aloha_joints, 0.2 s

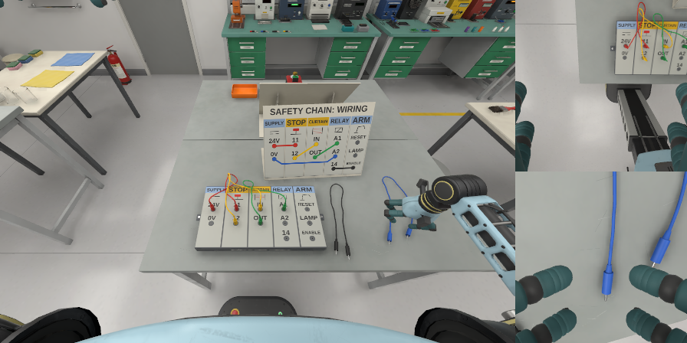R joints -16 55 11 104 54 -85 116, 381 -465 929, 9 -2 -100, -36 -93 -1, 36, tips 19 -26 111, 19 26 110, -19 26 111, -19 -26 111. L joints 153 24 -138 53 -39 115 -74, 469 270 1469, 0 0 -100, 0 -100 0, 112, tips 19 66 131, 19 -66 131, -19 -66 131, -19 66 131. Torso joints 832. Base. Head 0 53. Camera 128 -1 1524, 60 0 -80, 0 -100 0
[2.676, 0.411, -2.402, 0.924, -0.675, 2.004, -1.290, 1.00, 0.019, 0.066, 0.131, 0.019, -0.066, 0.131, -0.019, -0.066, 0.131, -0.019, 0.066, 0.131, -0.284, 0.956, 0.187, 1.807, 0.937, -1.485, 2.025, 0.32, 0.019, -0.026, 0.111, 0.019, 0.026, 0.110, -0.019, 0.026, 0.111, -0.019, -0.026, 0.111, 0.832, 0.000, 0.000, 0.000, 0.001, 0.919]

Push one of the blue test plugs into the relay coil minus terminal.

[2.677, 0.412, -2.402, 0.925, -0.674, 2.005, -1.290, 1.00, 0.019, 0.066, 0.131, 0.019, -0.066, 0.131, -0.019, -0.066, 0.131, -0.019, 0.066, 0.131, -0.197, 0.961, 0.135, 1.716, 0.967, -1.561, 2.072, 0.32, 0.019, -0.026, 0.111, 0.019, 0.028, 0.111, -0.019, 0.028, 0.111, -0.019, -0.027, 0.111, 0.832, 0.000, 0.000, 0.000, 0.001, 0.919]
